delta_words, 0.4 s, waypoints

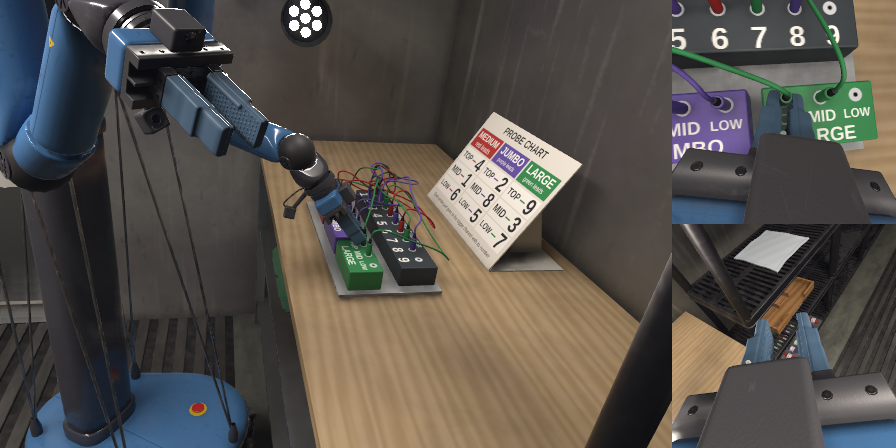R -72 127 413, 71 37 -61, -65 0 -76, 27. L 97 504 968, 64 76 -4, -5 -1 -100, 10. Base. Camera 581, 4 44 89, 100 -10 0

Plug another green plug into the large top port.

R right 1 down 1 L down 1 tipleft 1 open 17 B500499500
